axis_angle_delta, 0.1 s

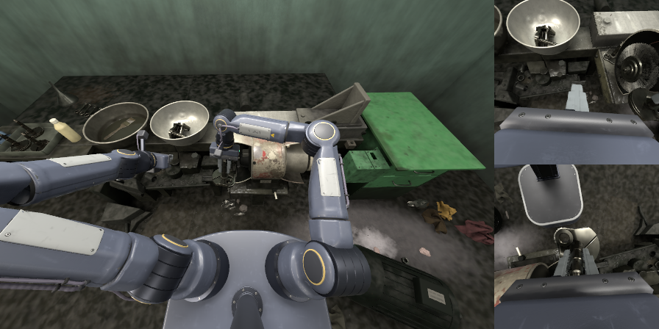R 423 99 247, -29 10 -95, 10 99 8, 23. L 452 325 296, 66 -12 -74, -18 -98 1, 0. Base. Head 0 56. Camera 44 2 849, 56 0 -83, 0 -100 0

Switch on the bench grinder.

right position: 0.1 0.0 0.3; rotation: 0.07 -1.00 -0.04 0.2; gripper: 0.0
left position: 0.0 0.0 0.0
base: 0.0 0.0 0.0
